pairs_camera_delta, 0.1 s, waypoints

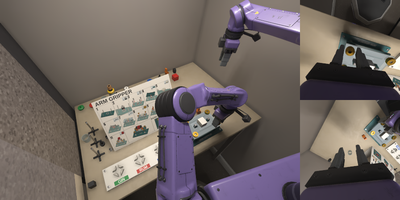R 368 -197 688, 7 64 76, -22 76 -61, 37. L 361 118 725, 7 64 77, -84 45 -30, 37. Base. Camera 747, -7 -64 -77

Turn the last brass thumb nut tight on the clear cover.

R: position x=+0 y=-1 z=+0 | L: position x=+0 y=+1 z=+0 rotation rx=+0.1 ry=+0.4 rz=+0.4 grip=-37 | base forward=-1 left=+0 turn_left=+0.1
